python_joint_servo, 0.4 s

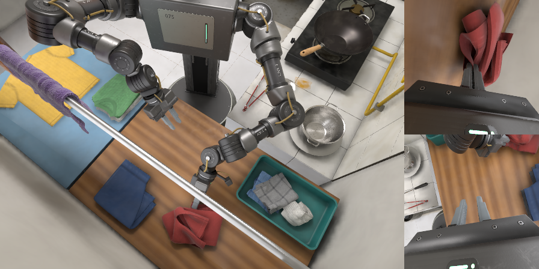R joints 120 14 -106 112 -45 5 -50, 500 38 948, 23 47 -85, 90 -44 0, 24. L joints 73 31 -76 86 -40 -44 15, 752 170 809, 79 -15 -59, 58 -11 81, 2. Torso joints 577. Base. Camera 841 224 1751, -37 -9 -93, -22 98 -1
right.servo_j([2.099, 0.246, -1.848, 1.950, -0.791, 0.080, -0.869])
right.gripper.move(0.024)
left.servo_j([1.271, 0.537, -1.327, 1.507, -0.699, -0.759, 0.255])
left.gripper.move(0.002)
torso.move(0.577)
base.move(0.000, 0.000, 0.000)

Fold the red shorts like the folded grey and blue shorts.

right.servo_j([2.095, 0.258, -1.844, 1.974, -0.784, 0.053, -0.859])
right.gripper.move(0.030)
left.servo_j([1.281, 0.546, -1.318, 1.531, -0.743, -0.758, 0.271])
left.gripper.move(0.000)
